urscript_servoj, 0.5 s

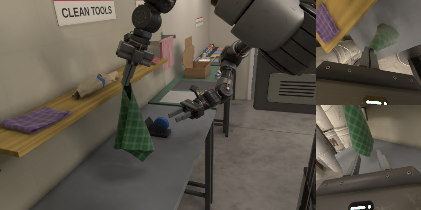R joints 48 47 -116 115 42 -6 -137, 445 -100 196, 59 79 -14, 80 -60 0, 44. L joints 128 1 -121 108 -71 11 -40, 534 112 418, 35 26 -90, -68 -59 -44, 2. Torso joints 939. Base. Camera 128 759 637, 38 -84 -38, -92 -38 -8
servoj([0.8444, 0.8221, -2.0159, 2.0079, 0.7276, -0.1110, -2.3886]) # right
rq_move(152) # right
servoj([2.2386, 0.0186, -2.1083, 1.8834, -1.2404, 0.1867, -0.7021]) # left
rq_move(251) # left
set_torso([0.939])
set_base([0.000, 0.000, 0.0000])

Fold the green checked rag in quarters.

servoj([0.8443, 0.8220, -2.0159, 2.0082, 0.7278, -0.1113, -2.3895]) # right
servoj([2.2389, 0.0181, -2.1083, 1.8843, -1.2410, 0.1857, -0.7005]) # left
rq_move(255) # left
set_base([0.000, 0.000, 0.0002])
